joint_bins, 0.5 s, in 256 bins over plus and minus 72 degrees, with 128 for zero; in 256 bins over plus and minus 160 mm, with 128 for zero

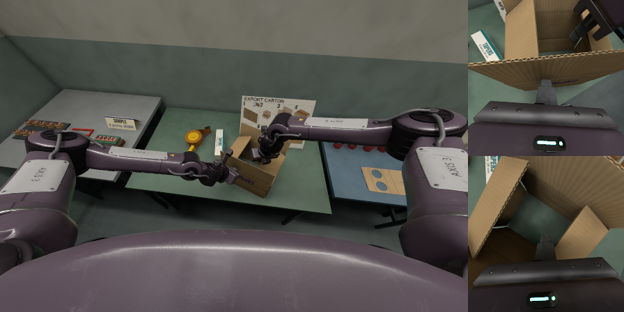R joints 82 32 -110 94 -56 -20 -42, 511 -112 211, 25 4 -97, 19 -98 0, 0. L joints 70 37 -113 108 -17 -38 -85, 456 9 203, 48 -38 -79, -63 -78 0, 0. Torso joints 909. Base. Camera 126 2 846, 54 1 -84, 2 -100 0

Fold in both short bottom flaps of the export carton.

128 127 128 128 127 128 129 1 128 130 128 131 128 127 128 0 128 128 128 128
